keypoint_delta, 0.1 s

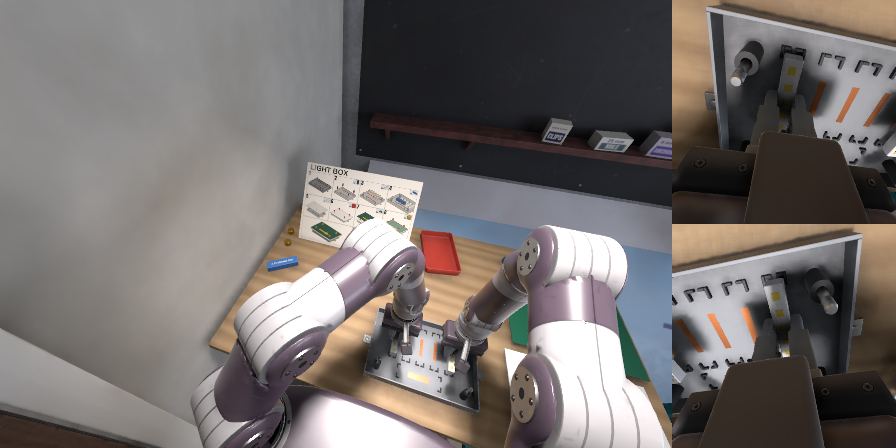R 317 762 276, 0 100 -1, 95 0 -31, 15. L 172 760 323, 0 100 0, 95 0 -31, 15. Base. Camera 790, 0 70 72, 100 0 0

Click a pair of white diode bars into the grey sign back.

R500507500507500498493500502 L500508500495499503508499498 B500500500
